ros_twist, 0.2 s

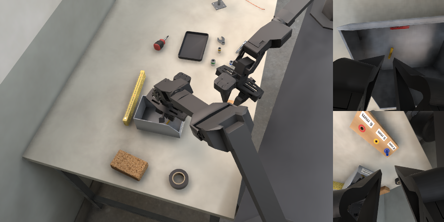R 305 110 131, 15 36 -92, -93 37 0, 26. L 493 167 31, 4 -10 -99, 98 -17 6, 17. Camera 188 636 938, 30 -45 -84, -90 -43 -10

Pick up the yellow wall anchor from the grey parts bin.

right_twist: {linear: {x: 0.000, y: 0.000, z: 0.000}, angular: {x: 0.00, y: 0.00, z: 0.00}}
right_gripper: {position: 0.026}
left_twist: {linear: {x: 0.000, y: -0.005, z: -0.019}, angular: {x: 0.01, y: 0.00, z: 0.00}}
left_gripper: {position: 0.017}
